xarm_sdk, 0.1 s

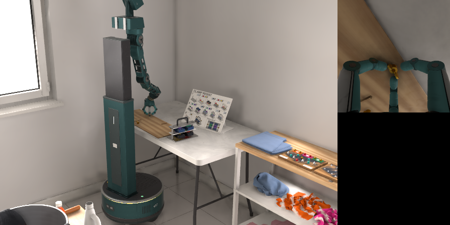R 362 125 13, 0 0 -100, 21 -98 0, 34, tips 0 -25 136, 22 13 136, -22 13 137. Base. Camera -2329 -2419 1288, 72 62 -32, 65 -76 0
arm.set_servo_cartesian([362.4, 125.3, 13.1, -179.9, -0.1, 12.0])
arm.set_gripper_position(195)
arm.move_thumb(0.0, -25.2, 136.3)
arm.move_index(21.9, 12.7, 136.5)
arm.move_middle(-21.9, 12.7, 136.7)
base.move(0.0, 0.0, 0.0)

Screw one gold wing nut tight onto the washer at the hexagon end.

arm.set_servo_cartesian([362.2, 125.8, 6.6, -179.9, -0.3, 12.1])
arm.move_thumb(0.0, -24.9, 136.3)
arm.move_index(21.8, 13.0, 136.4)
arm.move_middle(-21.8, 13.0, 136.6)
